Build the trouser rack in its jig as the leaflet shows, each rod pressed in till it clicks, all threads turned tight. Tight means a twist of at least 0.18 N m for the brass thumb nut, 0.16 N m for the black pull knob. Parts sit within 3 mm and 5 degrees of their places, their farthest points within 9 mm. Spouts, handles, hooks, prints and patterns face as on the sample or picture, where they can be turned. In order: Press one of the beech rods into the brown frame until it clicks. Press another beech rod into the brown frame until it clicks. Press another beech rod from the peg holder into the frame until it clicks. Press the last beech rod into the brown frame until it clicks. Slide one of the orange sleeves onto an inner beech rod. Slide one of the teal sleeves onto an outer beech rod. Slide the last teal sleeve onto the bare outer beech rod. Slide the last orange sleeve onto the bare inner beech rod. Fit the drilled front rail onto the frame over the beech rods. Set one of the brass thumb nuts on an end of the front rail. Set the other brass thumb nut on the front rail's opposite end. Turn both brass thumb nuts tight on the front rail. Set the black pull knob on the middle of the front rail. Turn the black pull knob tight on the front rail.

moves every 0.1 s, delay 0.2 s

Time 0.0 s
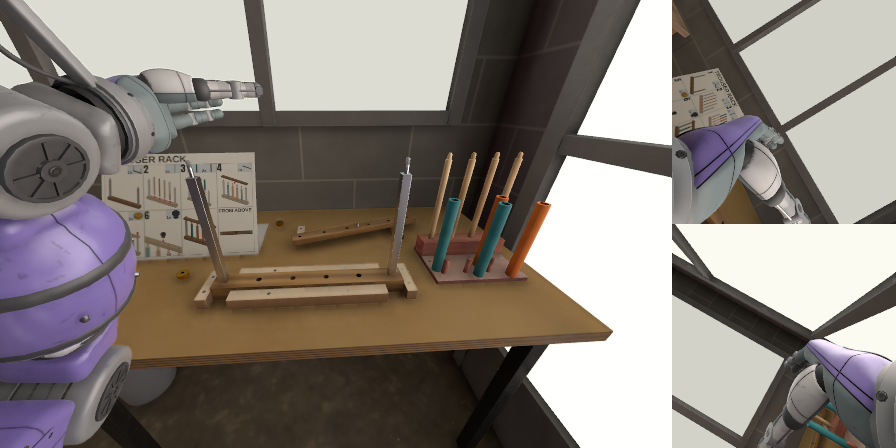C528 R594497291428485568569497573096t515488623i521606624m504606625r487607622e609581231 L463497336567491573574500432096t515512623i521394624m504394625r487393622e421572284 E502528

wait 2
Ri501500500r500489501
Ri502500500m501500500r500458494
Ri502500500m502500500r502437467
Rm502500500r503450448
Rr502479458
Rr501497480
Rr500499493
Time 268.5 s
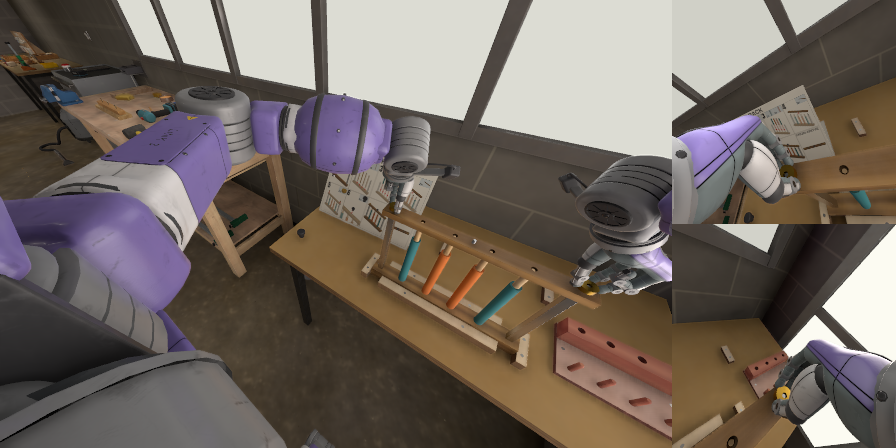C544 R612590305500600500599500485017t515530624i524560624m506565625r490543556e603518239 L536590362500600500470500405017t520475624i522443625m504442625r490457555e453533336 E537544

L499500501501538499500t489471489
Lt486472489i498518492
L499500501500505499500
Lt483472489m500510495
R500500500500500500500 L500500500500500500500
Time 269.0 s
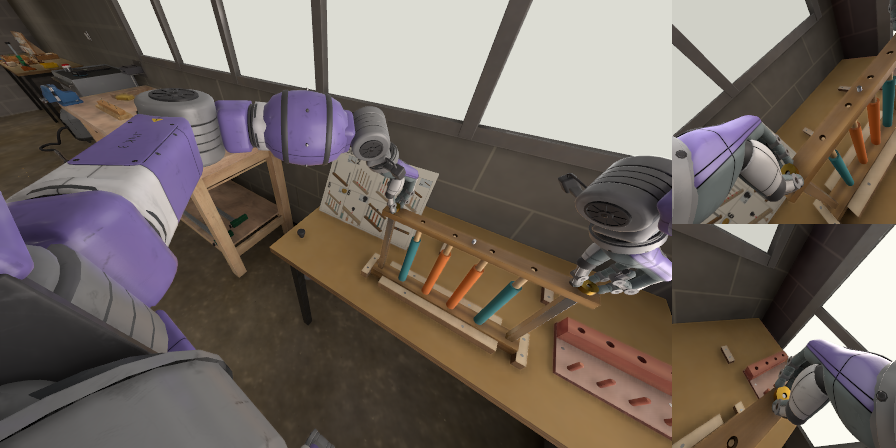C544 R612590306500600500599500485017t515530624i523560624m506565625r490543556e603518239 L536590362500600500417500445015t525473624i523442626m505444624r490457555e442533334 E537544

R500500500 L500500500t482472489i497517493
hold
hold
hold
R500500500500500500500 L500500500500500500500
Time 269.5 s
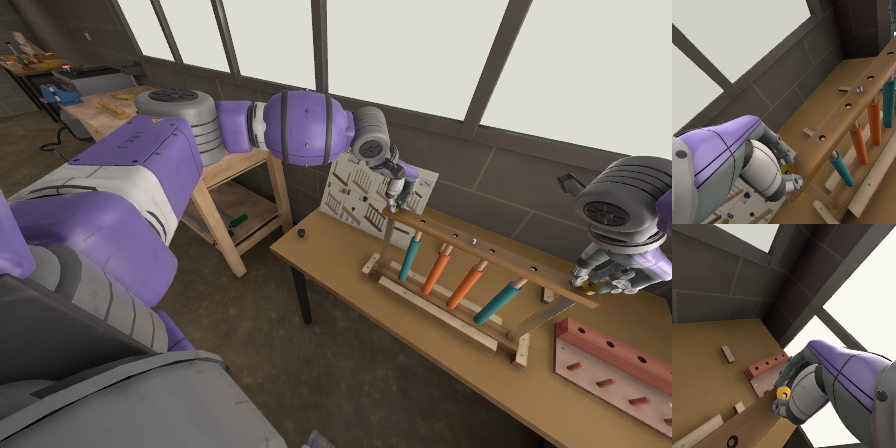C544 R612590306500600500599500486017t515531624i524560624m506565625r490543556e603518240 L536590362501600500417501444015t524473624i524442626m505444625r490457555e442533335 E537544

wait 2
Ri498491497m500482491
R500500499500499500500t506519494i499494498m500488495 L499500499500500500500t490481494i498511496m500507497
R501499497500495500500t501504499i500499500m500497499 L498500500500497501500t497496499i500503499m500502499
R502499496500489500500t500499500i500501500m499500500 L497500500500491501500t500501500i500499500m500499500
R502500497500483500500t500499500m499502500 L497500500500485500500t499501500i500499500
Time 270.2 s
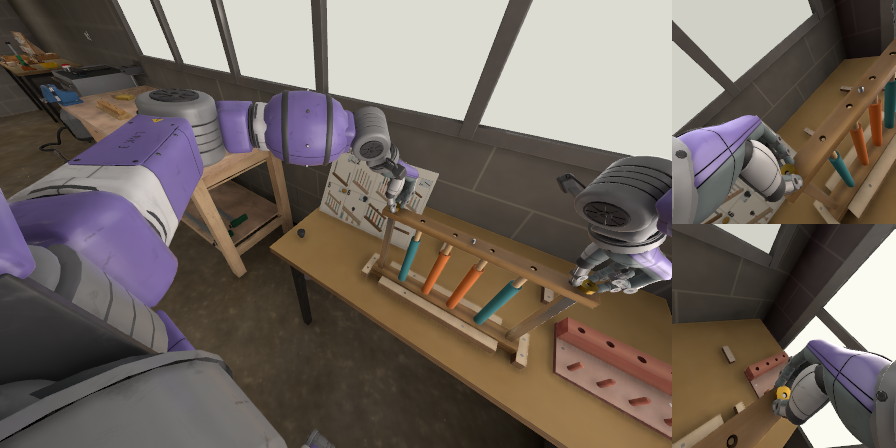C544 R612590306500600500599500487017t515531624i524560624m507566625r490543556e603518240 L536590362501600500418501442016t524473624i524442626m505443625r490457555e442533335 E537544

R501500498500481500500t500500499i500502499m499503500 L498500500500481500500t498502500i499499500m500498500
R500500498500481500500t499500499i500503500m500504500 L499500500500481500500t498502500i499498500m500498500
R501499499500484500500t498495499i500508500m500507500r500499502 L500499501500484500500t496506500i500491499m500491499r500501503
R501496499500491500500t497489500i500512501m501510500r500499505 L500496500500491500500t494510500i500483498m500483499r500501505
R500492500i500511501m501506501r500499505e500493496 L500492499t493509501i500481498m501484500r500501505
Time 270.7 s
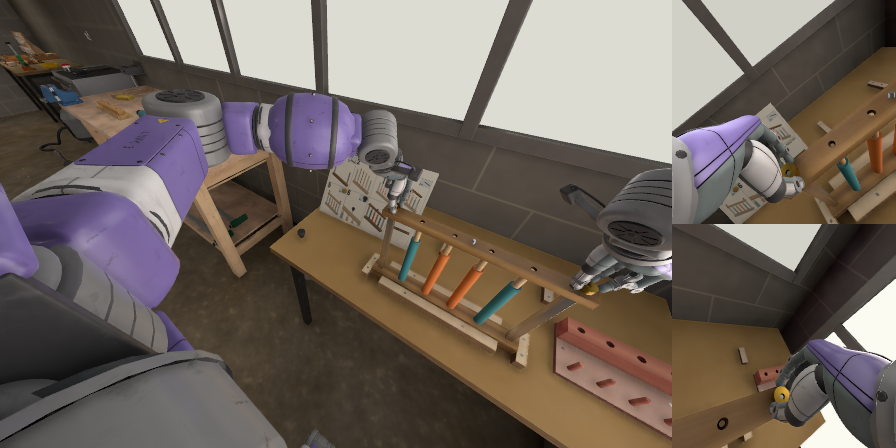C544 R613590305500600500599500515025t517526624i524563624m505568625r490543556e607517232 L535590362500600500436500423022t524477624i524439626m505440625r490457555e444534335 E537544

R499486501t499495501r500499505 L500486500t495503500i499490499r500501506
R499480501r500499505 L500480500t497498500i499499500m501498500r500501505
R500474500t501501500r500499504 L500473500t498497500i500503501m500501500r500501504e500486500
R500471500r500499503 L500471500i500503501e500484499
R500473500 L500474500r500500501
